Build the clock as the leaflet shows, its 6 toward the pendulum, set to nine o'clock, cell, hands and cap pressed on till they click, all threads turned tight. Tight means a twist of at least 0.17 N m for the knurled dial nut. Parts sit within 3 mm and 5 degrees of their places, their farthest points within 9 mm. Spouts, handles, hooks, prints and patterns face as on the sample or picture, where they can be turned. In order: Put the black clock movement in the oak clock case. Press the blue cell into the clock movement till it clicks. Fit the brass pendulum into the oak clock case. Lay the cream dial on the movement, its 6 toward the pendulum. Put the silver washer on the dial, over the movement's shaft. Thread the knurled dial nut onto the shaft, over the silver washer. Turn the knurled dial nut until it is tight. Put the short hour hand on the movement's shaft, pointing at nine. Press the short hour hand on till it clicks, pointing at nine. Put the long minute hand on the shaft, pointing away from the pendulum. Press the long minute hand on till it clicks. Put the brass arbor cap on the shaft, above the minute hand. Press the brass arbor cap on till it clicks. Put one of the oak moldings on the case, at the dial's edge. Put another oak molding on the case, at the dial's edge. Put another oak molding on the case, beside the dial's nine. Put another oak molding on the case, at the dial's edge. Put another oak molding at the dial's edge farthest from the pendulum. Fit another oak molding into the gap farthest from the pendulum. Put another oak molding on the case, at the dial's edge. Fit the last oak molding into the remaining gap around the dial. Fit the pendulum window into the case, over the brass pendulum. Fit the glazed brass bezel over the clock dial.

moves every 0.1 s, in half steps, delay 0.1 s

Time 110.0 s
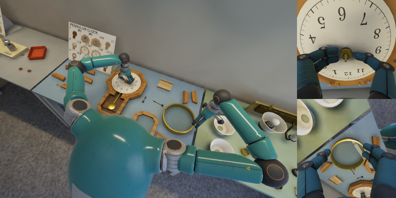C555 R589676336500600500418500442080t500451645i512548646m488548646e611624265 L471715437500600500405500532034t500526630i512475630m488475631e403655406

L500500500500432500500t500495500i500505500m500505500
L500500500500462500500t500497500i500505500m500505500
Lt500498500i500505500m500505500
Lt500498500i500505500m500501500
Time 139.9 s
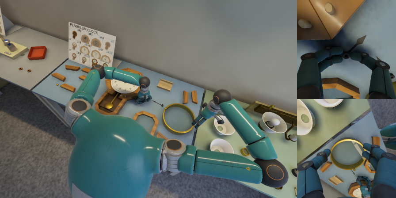C555 R589677336500600500418500442080t500451645i512548646m488548646e611624265 L506727397500600500597500526013t500516629i512485630m488485630e433663409

Lt500497500i500505500m500504500
Li500505500m500504500
Lt500502500i500505500m500499500
Li500505500
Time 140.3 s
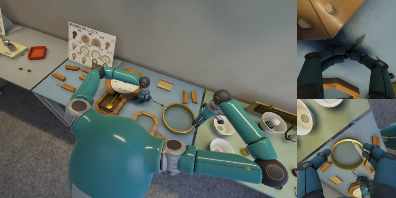C555 R589677336500600500418500442080t500451645i512548646m488548646e611624265 L506727397500600500597500526008t500514629i512490631m488487630e433663409

Lt500499499i500500499m500501499
Lt500497499i500499500m500502500
hold
hold
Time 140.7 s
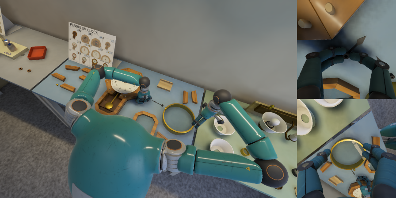C555 R589677336500600500418500442080t500451645i512548646m488548646e611624265 L506727397500600500597500526008t500514629i512491630m488487630e433663409

L500496500
L500488500
L500482500
L500480500e498482502
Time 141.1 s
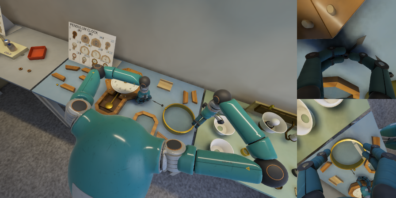C555 R589677336500600500418500442080t500451645i512548646m488548646e611624265 L506726397500600500597500526008t500514629i512490631m488487631e433663409

L500476500
L500466500i500501499m500502499
L498446500498498500500
L495426507500492500500
